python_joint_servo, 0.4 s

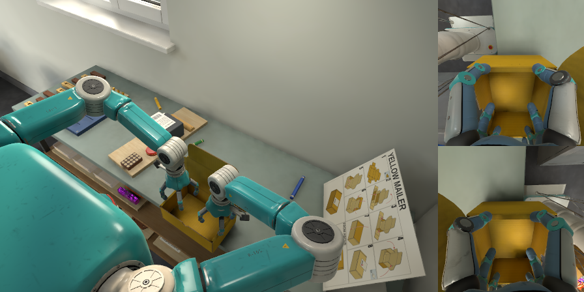R joints 75 56 -85 117 -98 71 123, 381 -188 895, -1 6 -100, -69 73 5, 84, tips 0 -49 123, 48 0 123, 0 49 123, -49 0 123. L joints 91 18 -93 91 91 -67 -47, 381 -31 896, -1 -6 -100, 73 69 -5, 92, tips 0 53 123, 52 0 124, 0 -52 123, -52 0 123. Torso joints 475. Base. Camera -2 -419 1699, 59 37 -72, 56 -83 3
right.servo_j([1.306, 0.983, -1.486, 2.046, -1.714, 1.233, 2.153])
right.gripper.move(0.084)
right.move_thumb(0.000, -0.049, 0.123)
right.move_index(0.048, 0.000, 0.123)
right.move_middle(0.000, 0.049, 0.123)
right.move_ring(-0.049, 0.000, 0.123)
left.servo_j([1.596, 0.322, -1.617, 1.593, 1.591, -1.164, -0.812])
left.gripper.move(0.092)
left.move_thumb(0.000, 0.053, 0.123)
left.move_index(0.052, 0.000, 0.124)
left.move_middle(0.000, -0.052, 0.123)
left.move_ring(-0.052, 0.000, 0.123)
torso.move(0.475)
base.move(0.000, 0.000, 0.000)

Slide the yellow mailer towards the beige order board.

right.servo_j([1.288, 0.990, -1.489, 2.054, -1.745, 1.204, 2.161])
right.move_index(0.046, 0.000, 0.125)
left.servo_j([1.629, 0.195, -1.601, 1.459, 1.616, -1.234, -0.815])
left.gripper.move(0.126)
left.move_thumb(0.000, 0.074, 0.122)
left.move_index(0.073, 0.000, 0.123)
left.move_middle(0.000, -0.072, 0.123)
left.move_ring(-0.072, 0.000, 0.123)
